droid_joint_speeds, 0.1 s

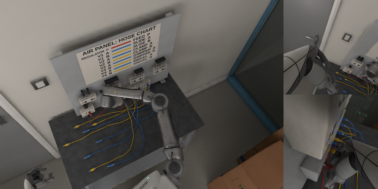R joints 90 53 -81 75 -107 101 -30, 717 -279 79, 35 9 -93, -26 -95 -19, 11, tips 16 31 122, 18 70 124, 7 47 80, -11 44 71. L joints 102 110 -64 109 -53 60 -115, 462 277 447, 15 -79 -59, -97 -24 8, 13, tips 16 -30 122, 18 -72 123, 7 -47 80, -11 -43 71. Torso joints 528. Base. Camera 10 137 1598, 36 -35 -87, -67 -75 2

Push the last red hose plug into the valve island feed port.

[-0.01, 0.01, 0.00, 0.06, -0.01, 0.00, 0.09, 0.89, 0.000, 0.000, 0.000, 0.000, 0.000, 0.000, 0.000, 0.000, 0.000, 0.000, 0.000, 0.000, 0.00, 0.00, 0.00, 0.00, 0.00, 0.00, 0.00, 0.88, 0.000, 0.000, 0.000, 0.000, 0.000, 0.000, 0.000, 0.000, 0.000, 0.000, 0.000, 0.000, 0.000, 0.000, 0.000, 0.00]
